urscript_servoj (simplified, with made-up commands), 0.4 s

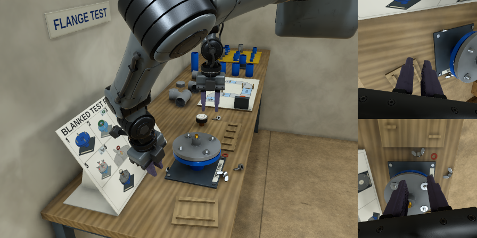R joints 86 10 -117 119 -67 -17 96, 278 -29 201, 0 1 -100, -98 -19 0, 35. L joints 81 64 -125 107 -35 2 -72, 365 279 138, 0 -39 -92, -33 -87 37, 18. Torso joints 593. Base. Camera 74 893 636, 29 -84 -45, -95 -32 -3
right: servoj([1.4944, 0.1691, -2.0336, 2.0743, -1.1736, -0.2921, 1.6730])
right: rq_move(160)
left: servoj([1.4058, 1.1112, -2.1759, 1.8695, -0.6040, 0.0432, -1.2546])
left: rq_move(206)
set_torso([0.593])
set_base([0.000, 0.000, 0.0000])

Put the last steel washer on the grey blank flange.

right: servoj([1.5694, 0.5594, -2.1094, 2.2459, -1.1320, -0.3281, 1.2844])
left: servoj([1.2390, 0.9519, -2.1735, 1.6849, -0.3144, 0.2292, -1.9644])
set_torso([0.591])
set_base([0.000, 0.000, 0.0001])
